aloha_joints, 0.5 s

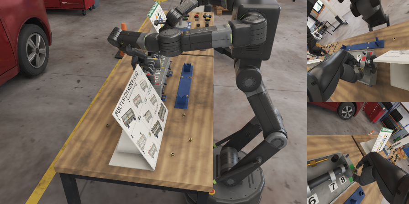R joints 83 53 -98 114 48 -98 120, 450 -298 187, 0 0 -100, 56 -83 0, 11, tips 15 28 124, 15 66 125, 6 43 72, -10 40 65, -22 39 59. L joints 81 12 -88 40 117 -99 -113, 514 90 187, 0 0 -100, 80 61 0, 11, tips 15 -28 125, 15 -65 126, 6 -44 75, -10 -40 66, -21 -39 60. Torso joints 390. Base. Camera 200 1379 860, 16 -82 -55, -98 -18 -1
[1.411, 0.202, -1.527, 0.700, 2.050, -1.723, -1.978, 0.12, 0.015, -0.028, 0.125, 0.015, -0.065, 0.126, 0.006, -0.044, 0.075, -0.010, -0.040, 0.066, -0.021, -0.039, 0.060, 1.454, 0.924, -1.716, 1.992, 0.844, -1.703, 2.088, 0.12, 0.015, 0.028, 0.124, 0.015, 0.066, 0.125, 0.006, 0.043, 0.072, -0.010, 0.040, 0.065, -0.022, 0.039, 0.059, 0.390, 0.000, 0.000, 0.000]

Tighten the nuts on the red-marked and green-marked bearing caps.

[1.403, 0.491, -1.549, 1.160, 2.068, -1.218, -1.277, 0.12, 0.015, -0.028, 0.125, 0.015, -0.066, 0.126, 0.006, -0.043, 0.074, -0.010, -0.041, 0.066, -0.021, -0.039, 0.060, 1.500, 1.011, -1.777, 2.058, 0.778, -1.516, 1.864, 0.12, 0.015, 0.028, 0.125, 0.015, 0.066, 0.125, 0.006, 0.043, 0.074, -0.010, 0.040, 0.065, -0.021, 0.039, 0.060, 0.388, 0.000, 0.000, 0.000]
